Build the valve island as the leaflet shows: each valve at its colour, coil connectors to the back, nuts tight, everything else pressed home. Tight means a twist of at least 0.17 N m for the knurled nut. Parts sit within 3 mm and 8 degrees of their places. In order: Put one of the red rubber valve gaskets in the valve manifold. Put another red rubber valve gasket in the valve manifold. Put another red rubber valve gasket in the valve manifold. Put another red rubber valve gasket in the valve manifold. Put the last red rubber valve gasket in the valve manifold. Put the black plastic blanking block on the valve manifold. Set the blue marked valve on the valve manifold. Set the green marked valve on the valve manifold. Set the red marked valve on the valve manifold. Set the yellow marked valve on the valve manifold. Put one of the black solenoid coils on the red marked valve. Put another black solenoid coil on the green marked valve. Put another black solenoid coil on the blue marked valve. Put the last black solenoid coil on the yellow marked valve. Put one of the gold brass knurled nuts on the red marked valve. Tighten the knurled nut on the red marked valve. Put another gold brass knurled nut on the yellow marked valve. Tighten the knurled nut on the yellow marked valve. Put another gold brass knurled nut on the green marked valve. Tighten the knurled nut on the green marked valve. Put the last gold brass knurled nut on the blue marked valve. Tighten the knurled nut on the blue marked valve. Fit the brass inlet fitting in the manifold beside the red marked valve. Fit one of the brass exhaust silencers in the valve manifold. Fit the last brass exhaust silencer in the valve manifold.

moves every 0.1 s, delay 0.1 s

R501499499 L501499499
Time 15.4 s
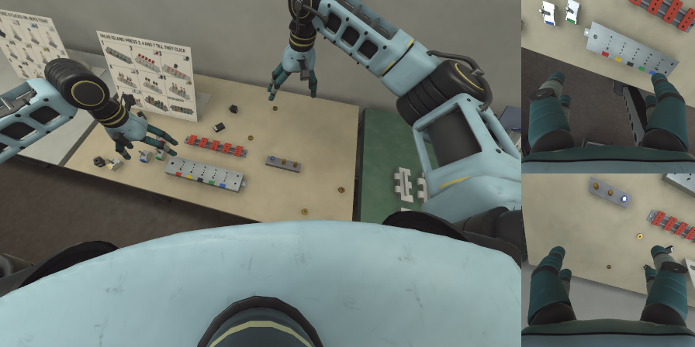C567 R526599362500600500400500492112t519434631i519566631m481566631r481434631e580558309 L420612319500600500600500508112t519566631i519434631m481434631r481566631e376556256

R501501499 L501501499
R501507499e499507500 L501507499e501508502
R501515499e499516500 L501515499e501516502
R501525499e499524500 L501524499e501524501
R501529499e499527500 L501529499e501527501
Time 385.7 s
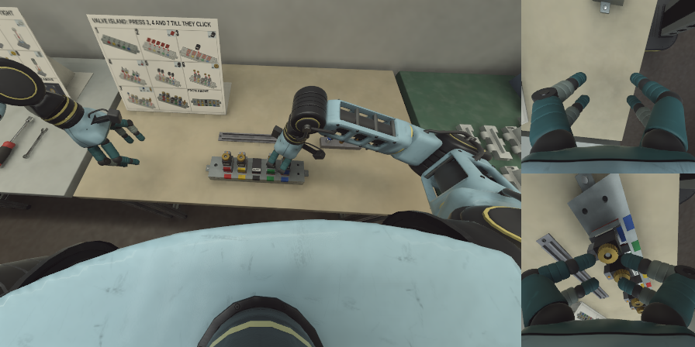C567 R517621315486599505470500405027t519479609i519522609m481521609r481480609e598580292 L414603313522598502506500400058t519537631i519463631m481464631r481537631e373547241

R501500485500420500500r500499500
R505500486500419501500
R507499487499419501500
R510499489499419500500
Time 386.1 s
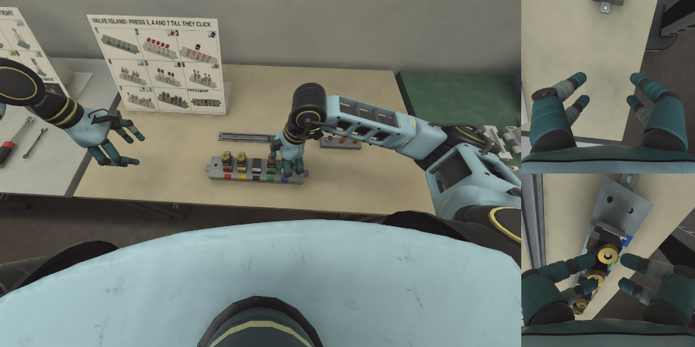C567 R517621311486599494544500410027t519479609i519521609m481521609r481479609e598577293 L414603313522598502506500400058t519537631i519463631m481464631r481537631e373547241

R512499491500420500500
R513500493500420500500
R514500496500420500500
R514500499499419500500
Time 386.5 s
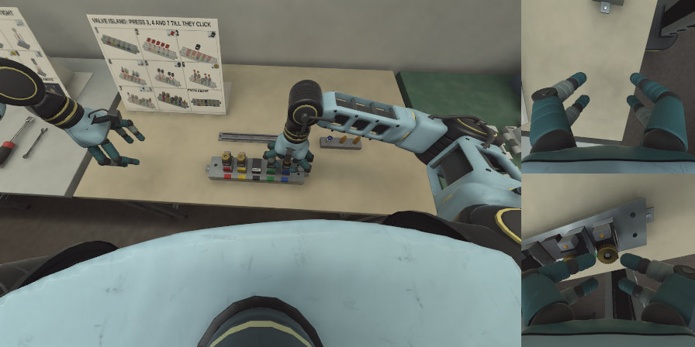C567 R521621308498599485599500486027t519479609i519521609m481521609r481479609e596574297 L414603313522598502506500400058t519537631i519463631m481464631r481537631e373547241

R514499502499419500500
R513499505500419500500
R512499507500419500500
R510500509500419500500
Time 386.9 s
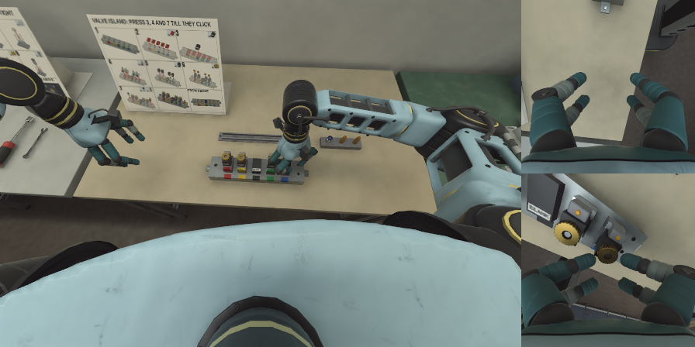C567 R525621309509599487581500559027t519479609i519521609m481521609r481479609e595571299 L414603313522598502506500400058t519537631i519463631m481464631r481537631e373547241

R507499511500420500500
R504499513500420500500
R502500513500420499500
R499500512500422499500
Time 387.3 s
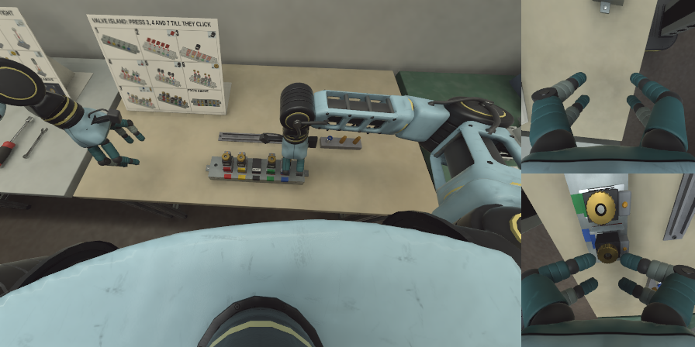C567 R527621313515599500496500600027t519479609i519521609m481521609r481479609e595567301 L414603313522598502506500400058t519537631i519463631m481464631r481537631e373547241

R496499511500426499500
R495499508500440500500
R496499505500456500500
R498500502500474500500
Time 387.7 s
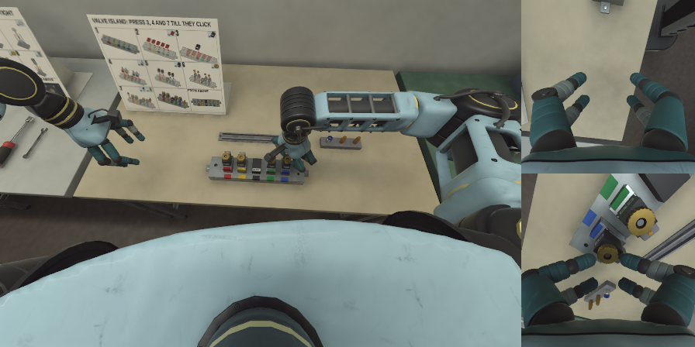C567 R526621317512599511432500574027t519479609i519521609m481521609r481479609e595563301 L414603313522598502506500400058t519537631i519463631m481464631r481537631e373547241

hold
hold
hold
hold
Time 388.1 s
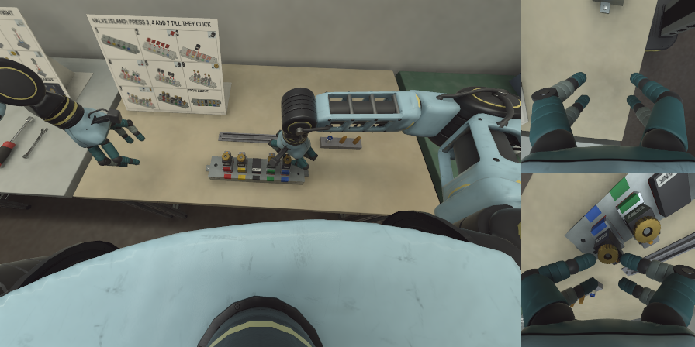C567 R526621317511599512424501565027t519479609i519521609m481521609r481479609e595563301 L414603313522598502506500400058t519537631i519463631m481464631r481537631e373547241

hold
Rt500505500i500495500m500495500r500505500
hold
Rt500505500i500495500r500505500
Rt500505500i500495500m500495500r500505500
Rt500505500i500495500m500495501r500505500
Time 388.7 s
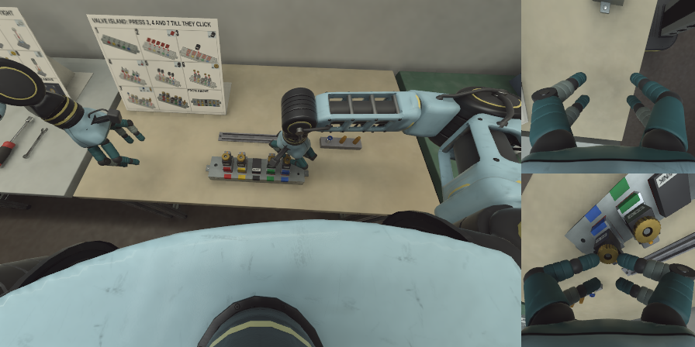C567 R526621317511599512425501566018t519483609i519517609m481517609r481483609e596563301 L414603313522598502506500400058t519537631i519463631m481464631r481537631e373547241

Rt500500499i500500499r500505501
Rt500499499i500500499m500495500r500505500
Rm500495500r500505500
Rm500495500r500505500
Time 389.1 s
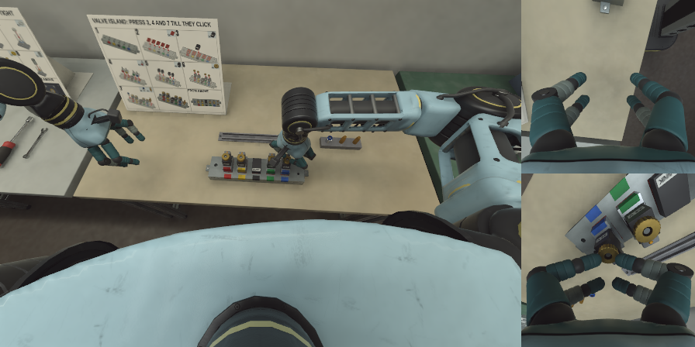C567 R526621317511599512425501566015t519485609i519516609m481511609r481489609e596563301 L414603313522598502506500400058t519537631i519463631m481464631r481537631e373547241

Rm500495500r500505500
Rm500497500r500503500
Rt500502499i500497499m500498498r500502498
Rt500504498i500494497m500496496r500504496
Rt500505497i500493496m500495495r500505495
hold
R501501499
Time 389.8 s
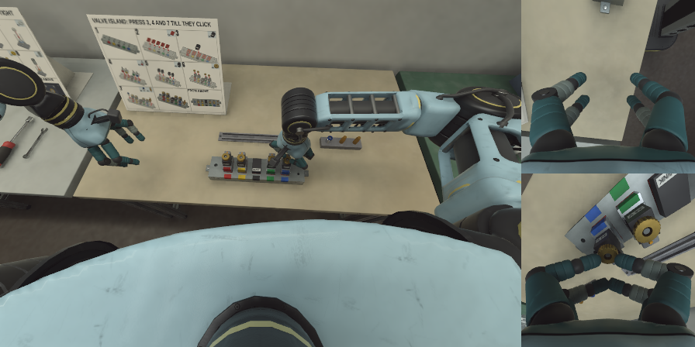C567 R526621317511599512425500566014t519485608i519515608m481506607r481494607e596563301 L414603313522598502506500400058t519537631i519463631m481464631r481537631e373547241

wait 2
R502501499500507500500
R503501498500517500500
R505501495500533500500t500504498i500494497m500497498r500503498
R506501493501547500500
R506501491501558500500
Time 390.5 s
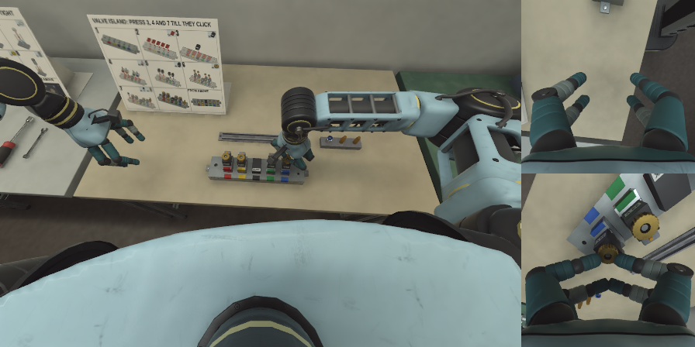C567 R526621317512599510435500576014t519485608i519515608m481506607r481494607e595564301 L414603313522598502506500400058t519537631i519463631m481464631r481537631e373547241

R505501489500565500500
R503502488500568500500i500495497
R501502488500569500500
R499501488500569500500
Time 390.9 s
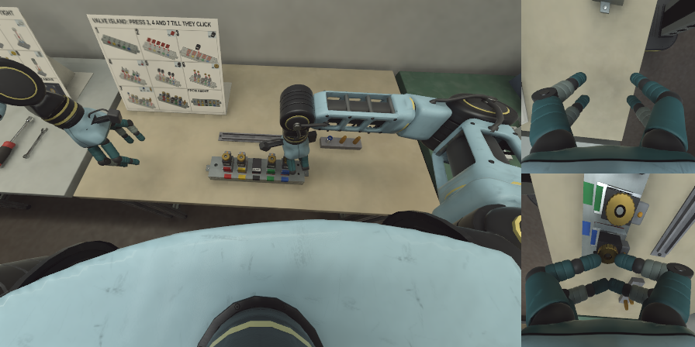C567 R528621314516599501494500600014t519485608i519515608m481506608r481494608e595567301 L414603313522598502506500400058t519537631i519463631m481464631r481537631e373547241

R496501488500570500500
R494501489500570500500
R493501491500570500500
R491501492500570500500
